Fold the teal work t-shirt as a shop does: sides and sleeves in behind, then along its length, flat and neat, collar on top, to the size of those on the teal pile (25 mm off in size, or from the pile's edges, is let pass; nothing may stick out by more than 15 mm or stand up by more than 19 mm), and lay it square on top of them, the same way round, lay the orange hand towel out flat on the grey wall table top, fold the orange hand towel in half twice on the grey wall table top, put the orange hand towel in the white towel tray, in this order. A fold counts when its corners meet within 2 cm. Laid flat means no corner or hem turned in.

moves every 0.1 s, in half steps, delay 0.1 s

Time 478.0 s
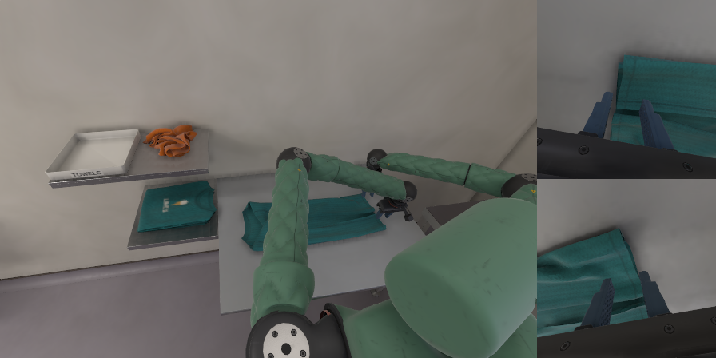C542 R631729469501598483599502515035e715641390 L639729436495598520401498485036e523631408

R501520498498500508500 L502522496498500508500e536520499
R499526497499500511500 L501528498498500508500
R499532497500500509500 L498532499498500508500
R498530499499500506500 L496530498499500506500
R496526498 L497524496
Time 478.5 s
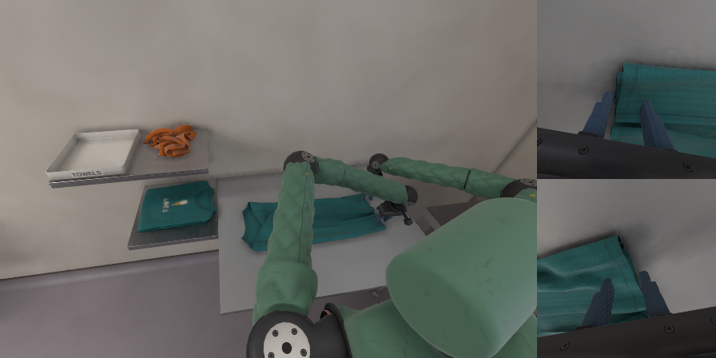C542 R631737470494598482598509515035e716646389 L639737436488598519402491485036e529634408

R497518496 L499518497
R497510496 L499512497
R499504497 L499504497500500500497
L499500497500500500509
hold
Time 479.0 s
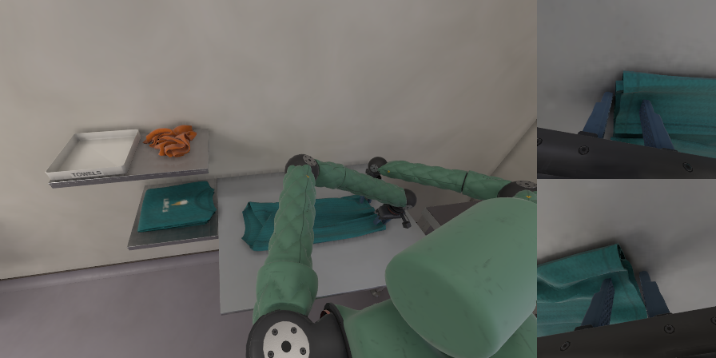C542 R631741469494598481598509515035e716647390 L639740435488597519402491485033e530637408

L498498499
hold
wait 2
R497496496501500498496 L495498497500500500494
R495496497501500498490 L493498497500500500490
R493496497500500500500 L493498497503500499490
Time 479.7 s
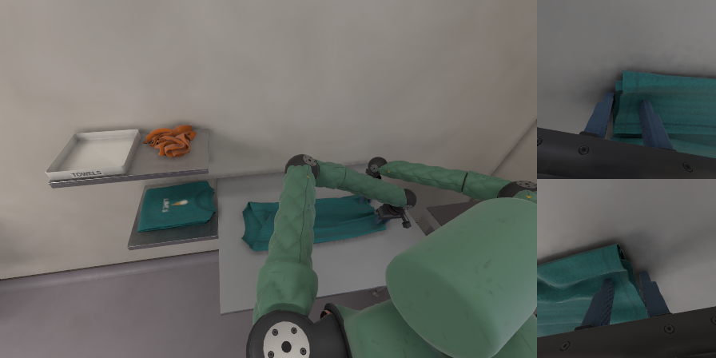C542 R631740469494598482598509515025e716647390 L639740435488598518402491485026e529637408

R493498497500500500493 L495498497503500499492
R493498497 L493498497
R493498497500500500494 L493500497500500500493
R493498497 L492500498
R493498497500500500496 L493500497500500500496e507510499
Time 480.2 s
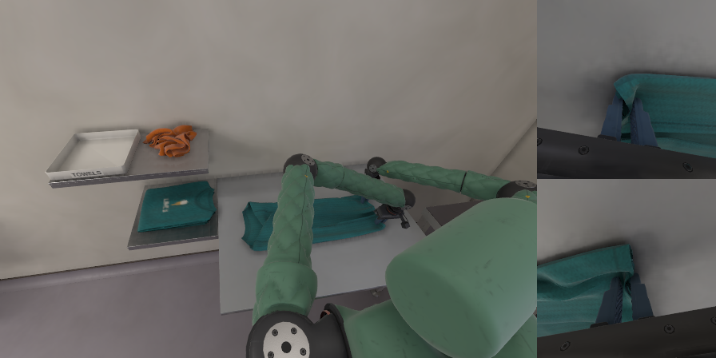C542 R630740469494598482598509515012e715648390 L637740435488597519402491485011e528636408

R493498497 L493500497e507508499
R495498497500500500495 L493500497
R495498497 L493500497
R493500497 L493500497
hold
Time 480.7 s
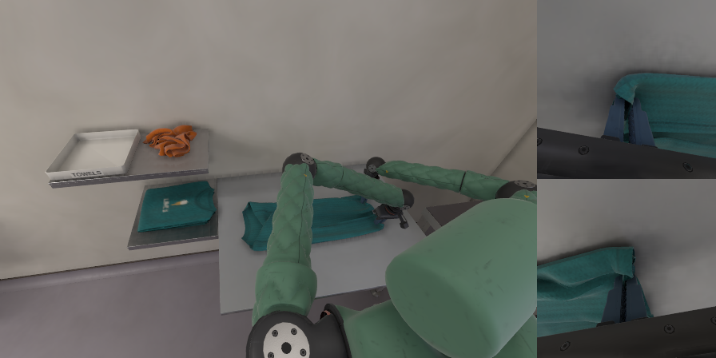C542 R628740469494598482598509515004e715648391 L636740435488597519402491485007e527635408

hold
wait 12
R493490497 L493492497
R488482497 L488482497
R482470496 L482470496
R478460496 L476460495
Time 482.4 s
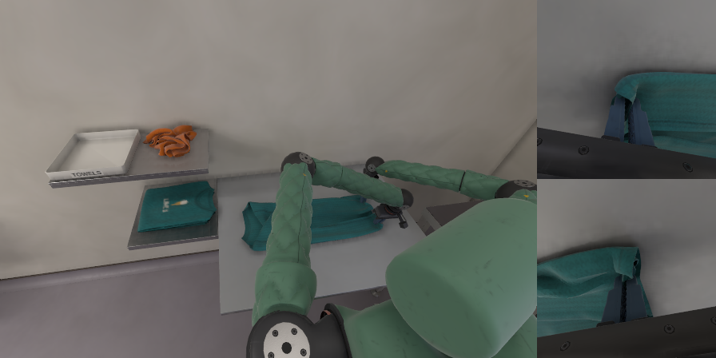C542 R627739469494598481598509515004e714647391 L635738435488597519402491485007e525633408

R470448493 L468450494e472480502
R464444492e481482517 L463444489e468472502
R460442492499500502500 L460440492499500502500e469468501
R459444494 L458444491498500504500e467472500
R458448491498500504500 L455446492e465472499
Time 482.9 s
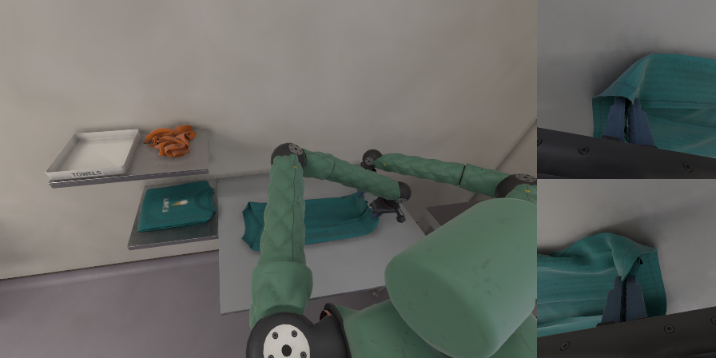C542 R618726468493598482598510515004e712641393 L626725434488597519402490485007e515623409

R456448490500500504500 L453448491498500504500
R454448489500500504500 L451446490499498506500
R451448490500500504500 L452446489
R451450490 L451448490
R451450490 L451450490
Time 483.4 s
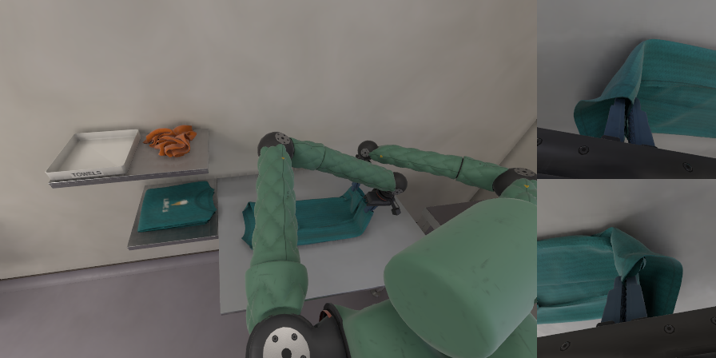C542 R607713466489598481598513515004e708637396 L614712432484597519402487484007e503613407

R451450490 L449450491e457474493
R451452490498500499500 L450452489e453474491
R452454489499500497500 L451452490499500497500e451480490
R452454489 L451452490
R450452489501500498500 L450452489501500498500
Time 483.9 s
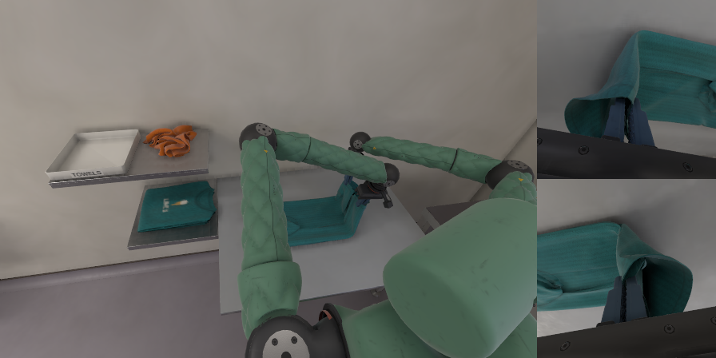C542 R595701464491598481598512515004e701632401 L601700430485597519402488485007e489604404

R449452491501500498500 L448452489501500498500
R450454489502500496500e455480525 L448454489
R451454490 L447452490499500497500
R450454489500500496500 L450452489500500496500
R450454489501500494500 L450454489501500494500e441488479
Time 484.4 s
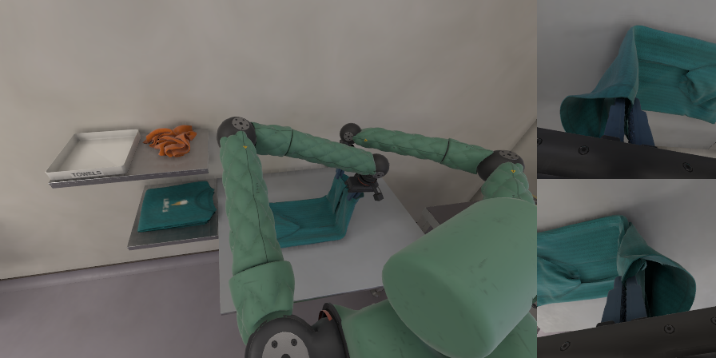C542 R582690462493598482598510515004e692626406 L588688428488597519402490485007e472598399

R450454489501500494500 L450454489501500494500
R451456490501500494500 L450454489501500494500
R450456489501500494500 L448454489501500494500
R451456490501500494500 L450456489501500494500
R456462490501500494500 L455460492501500494500
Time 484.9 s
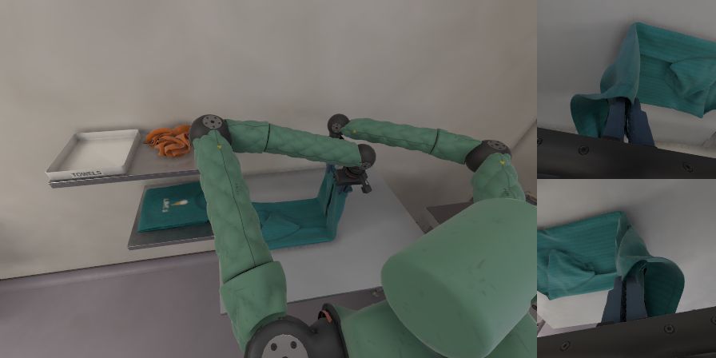C542 R569679460499598482599504515004e680619411 L574677426493598520401496485007e455593392

R464468492503500495500 L464468492e458498480
R472474493502500496500 L472474493501500498500e472496485
R481480493 L481482493501500498500
R491490496 L491490496
L496494498
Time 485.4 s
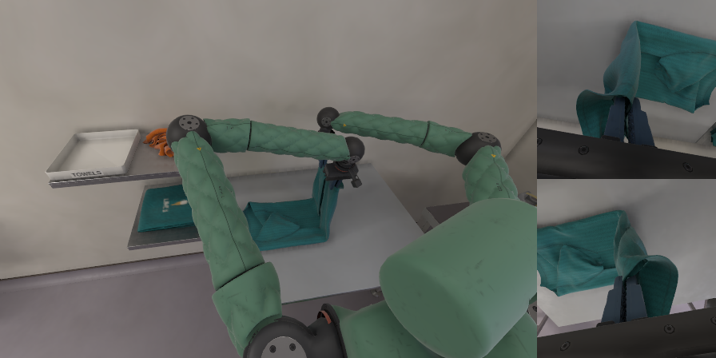C542 R561672458502599483599501515004e674615413 L567671424497598520401500485007e448591387

hold
hold
hold
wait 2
R500496496
hold
